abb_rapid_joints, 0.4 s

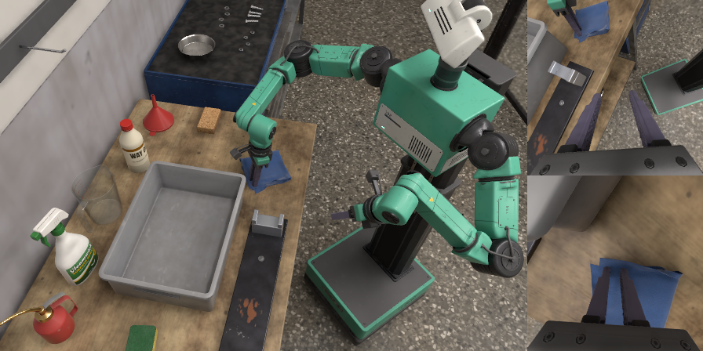R joints 59 66 -71 92 -108 75 40, 452 -275 17, 12 -3 -99, -22 -97 0, 16. L joints 30 45 -27 136 84 -92 139, 377 55 161, 1 -56 -83, -95 25 -18, 46. Torso joints 839. Camera 933 463 1116, -37 -52 -77, -83 56 2
T_ROB_R: MoveAbsJ [58.7,65.5,-71.2,92.1,-107.8,75.1,39.5], vmax, fine, tool0;
T_ROB_R: g_MoveTo 15.6;
T_ROB_L: MoveAbsJ [30.1,45.4,-27.1,136.2,83.8,-92.4,138.9], vmax, fine, tool0;
T_ROB_L: g_MoveTo 45.9;
Set_torso [839.1];

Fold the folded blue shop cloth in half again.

T_ROB_R: MoveAbsJ [60.2,67.5,-70.0,95.9,-105.9,78.7,40.7], vmax, fine, tool0;
T_ROB_R: g_MoveTo 22.6;
T_ROB_L: MoveAbsJ [30.1,45.4,-27.0,136.3,83.8,-92.4,138.9], vmax, fine, tool0;
